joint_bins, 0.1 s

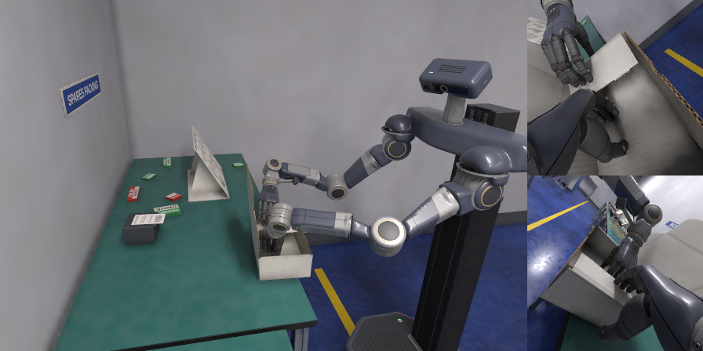R joints 27 49 -25 60 75 -88 -80, 597 -159 888, 20 32 -92, 15 92 35, 77, tips 15 2 125, 21 93 125, 4 94 125, -12 93 122, -28 94 107. L joints 1 70 -58 33 87 -73 -68, 607 -28 837, 1 0 -100, -1 100 0, 43, tips 15 -18 124, 21 -77 125, 4 -75 125, -13 -77 122, -28 -79 109. Torso joints 532. Base. Camera 863 977 1552, -19 -91 -38, -98 20 1

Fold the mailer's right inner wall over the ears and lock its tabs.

126 130 127 126 127 128 129 190 128 128 128 128 128 128 128 128 128 128 128 128 128 127 128 128 128 128 128 128 128 128 112 128 128 128 128 128 128 128 128 128 128 128 128 128 128 128 128 128 128 128
